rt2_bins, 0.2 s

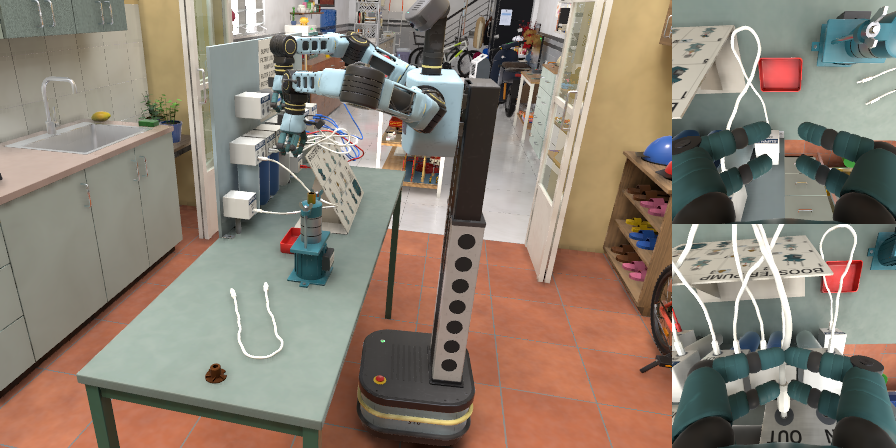R 522 -11 374, -1 1 -100, 10 99 1, 0, tips 19 -6 107, 19 7 107, -19 10 107, -19 -11 107. L 452 214 298, 8 -1 -100, 9 100 0, 22, tips 18 19 109, 19 -19 109, -19 -19 109, -19 20 109. Base. Camera 143 1658 722, 11 -91 -40, -99 -13 3

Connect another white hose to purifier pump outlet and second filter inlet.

0 134 128 128 128 128 128 255 128 128 128 128 128 128 128 128 128 128 128 128 128 128 128 128 128 128 204 128 128 128 128 128 128 128 128 128 128 128 128 128 128 128
